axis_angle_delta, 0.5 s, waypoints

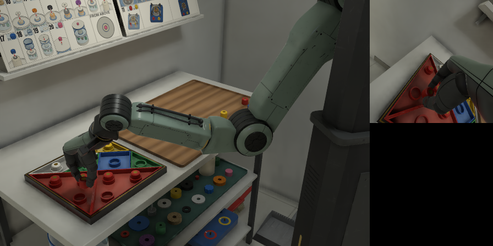R 174 621 69, 0 -1 -100, 75 66 0, 10, tips 20 35 149, 21 76 150, 9 54 76, -14 51 68. Base. Camera -735 565 718, 85 -21 -48, -23 -97 1

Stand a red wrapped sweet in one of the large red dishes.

position: -1.1 1.7 -1.6; rotation: 0.93 0.30 0.23 0.6; gripper: 0.0; thumb: 0.1 1.1 -0.3; index: 0.2 -1.1 -0.3; middle: 0.0 0.0 0.0; ring: 0.0 0.0 0.0
base: 0.0 0.0 0.0
